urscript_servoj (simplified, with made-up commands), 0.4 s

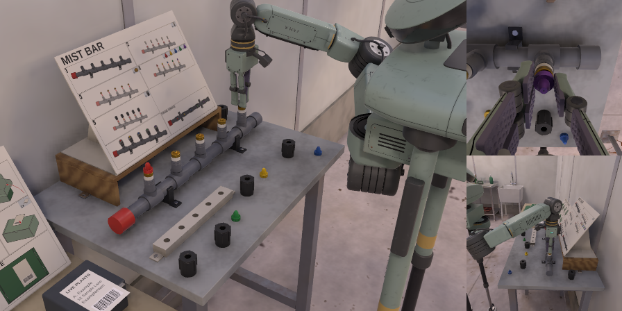R joints 71 108 -68 99 -68 108 -145, 664 -138 136, 0 0 -100, 1 -100 0, 20. Torso joints 576. Base. Camera -69 1019 798, 47 -71 -53, -83 -55 0
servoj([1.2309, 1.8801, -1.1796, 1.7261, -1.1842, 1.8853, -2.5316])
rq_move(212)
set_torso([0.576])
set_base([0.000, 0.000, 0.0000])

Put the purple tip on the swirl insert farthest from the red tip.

servoj([1.2340, 1.8692, -1.1868, 1.7391, -1.1927, 1.8762, -2.5278])
rq_move(233)
set_base([0.000, 0.000, 0.0001])
